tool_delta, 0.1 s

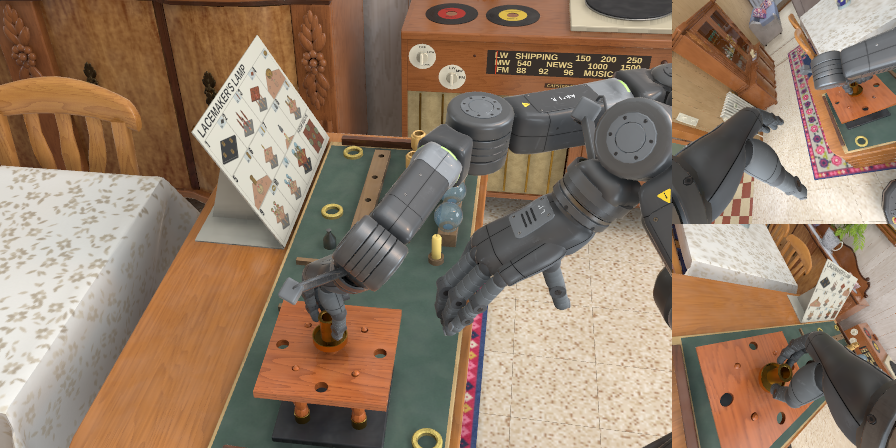R -57 799 802, 1 100 0, -49 0 87, 32, tips 15 23 125, 24 70 125, 6 70 125, -10 41 61, -22 40 55. L 140 562 579, 0 100 0, 100 0 4, 96, tips 15 12 123, 21 -106 124, 4 -106 125, -13 -107 122, -28 -104 102. Base. Camera 994, -4 61 79, 100 6 0

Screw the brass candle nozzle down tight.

R500500500500500487501t500500500i500500500m501500500r500500502l501498502 L500500500500500500500 B500500500
